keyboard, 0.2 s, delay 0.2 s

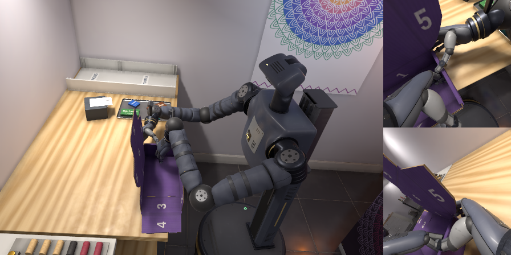R -114 911 962, 46 21 -86, -88 21 -42, 75, tips 16 2 124, 21 92 125, 4 92 125, -13 93 122, -28 94 107. L -3 933 969, 48 84 27, 87 -49 -1, 96, tips 15 12 123, 21 -97 126, 4 -106 125, -12 -108 122, -28 -104 102. Base. Camera 1834, 6 62 78, 100 -9 0

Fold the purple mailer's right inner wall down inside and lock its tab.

R> r1 s1 x17 L> d4 w5 index 0 1 0 ring 0 1 0
